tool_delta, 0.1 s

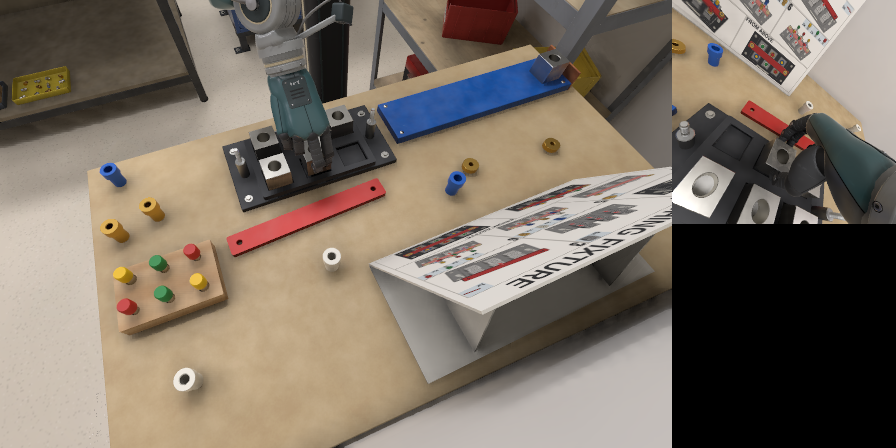R -37 474 388, 1 100 1, 37 1 -93, 38, tips 15 21 124, 24 74 125, 7 74 125, -10 43 56, -22 42 51. Base. Camera 1386, 0 89 46, 100 0 0

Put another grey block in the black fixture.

R499500503500500500485t504534489i498483496m499484494r500499500l500500500 B500500500
